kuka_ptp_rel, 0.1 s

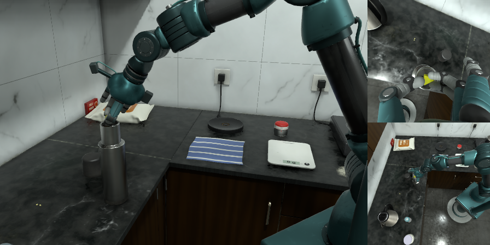R joints -40 22 98 0 25 67, 535 441 270, 42 37 -83, 85 -49 22, 7, tips 0 -18 128, 35 78 145, 12 6 132, -12 8 131, -35 77 145. Camera -269 666 571, 81 -47 -36, -50 -87 1

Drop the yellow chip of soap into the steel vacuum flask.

GRIP(0.0)
SET_middle({middle_x 0.0, middle_y 1.0, middle_z 0.2})
SET_little({little_x 0.0, little_y 1.7, little_z -0.6})
